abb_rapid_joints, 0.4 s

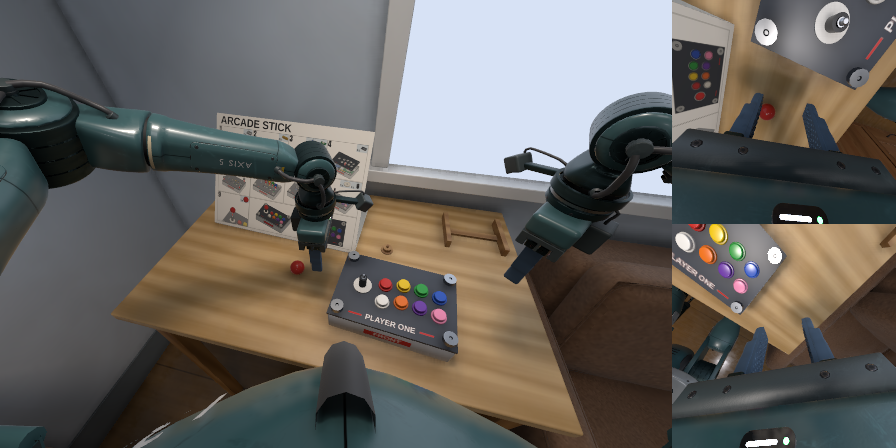R joints 114 70 -106 126 -80 90 15, 355 -279 200, 1 0 -100, 64 -77 0, 45. L joints 100 19 -111 95 -81 71 -23, 449 45 102, 0 -1 -100, -99 11 0, 52. Torso joints 361. Base. Camera 111 2 513, 72 2 -69, 3 -100 0
T_ROB_R: MoveAbsJ [114.0,69.9,-106.1,126.1,-79.9,90.4,15.5], vmax, fine, tool0;
T_ROB_R: g_MoveTo 45.3;
T_ROB_L: MoveAbsJ [100.3,19.0,-111.4,95.1,-81.5,71.1,-23.5], vmax, fine, tool0;
T_ROB_L: g_MoveTo 52.3;
Set_torso [361.4];
Set_base [0.0,0.0,0.0];

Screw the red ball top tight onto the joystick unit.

T_ROB_L: MoveAbsJ [97.0,24.7,-116.0,92.0,-84.0,66.9,-6.9], vmax, fine, tool0;
T_ROB_L: g_MoveTo 56.5;
Set_base [-0.2,0.1,0.0];
